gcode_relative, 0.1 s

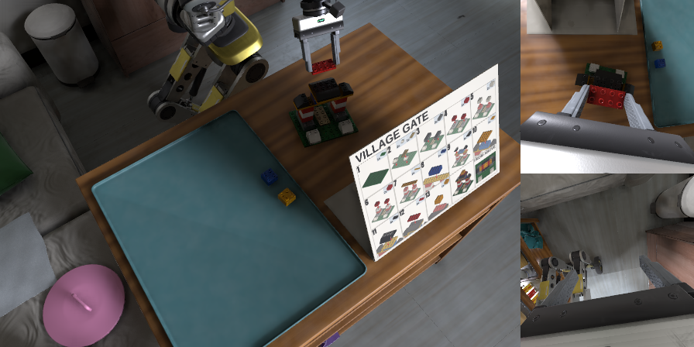R 281 -371 887, 0 0 -100, 0 -100 0, 110. L -126 496 967, 14 48 -87, 96 -27 0, 63. Base. Camera 407 1064 1735, -25 -44 -86, -83 56 -4

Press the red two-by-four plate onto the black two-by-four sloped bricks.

T2 G91 G1 X2.5 Y6.8 Z-1.0 A0.0 B0.0 C0.0 S52.7
